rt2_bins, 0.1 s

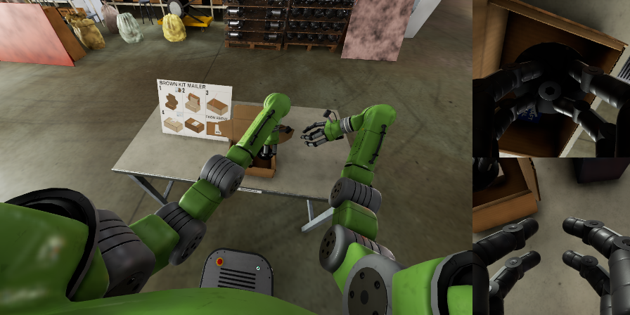R 658 -242 172, 23 65 -73, 94 -34 0, 22, tips 18 -19 146, 18 19 146, -18 19 146, -18 -19 146. L 585 -61 125, 0 0 -100, -96 -30 0, 21, tips 19 22 146, 18 -15 145, -18 -24 146, -18 10 142. Base. Camera 108 8 710, 58 9 -81, 14 -99 0

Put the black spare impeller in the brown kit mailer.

0 128 128 128 128 128 128 212 128 128 128 128 128 128 128 128 128 128 128 128 129 128 118 128 128 128 243 128 128 128 128 128 128 128 128 128 128 128 128 128 128 128
